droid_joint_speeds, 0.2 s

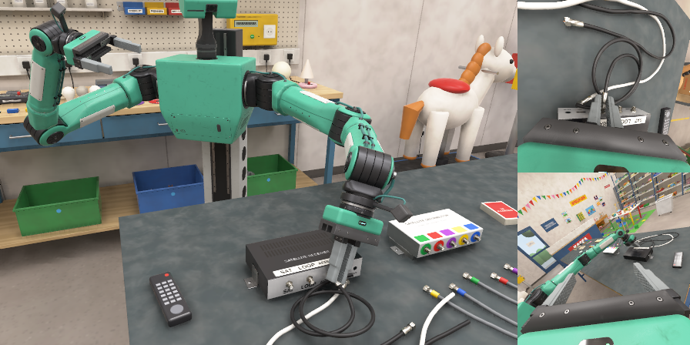R joints 73 26 -32 101 -73 66 1, 564 -12 378, 4 98 -19, 95 -10 -31, 110. L joints 83 49 -72 46 90 -68 33, 815 550 40, 47 -17 -87, 53 -73 43, 11. Torso joints 512. Camera 1405 548 492, -89 -23 -40, -25 97 1

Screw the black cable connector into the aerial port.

[-0.01, 0.00, 0.00, 0.00, 0.00, 0.00, -0.01, 0.00, -0.31, 0.19, 0.39, 0.12, 0.49, 0.32, -0.21, 0.77, 0.001]
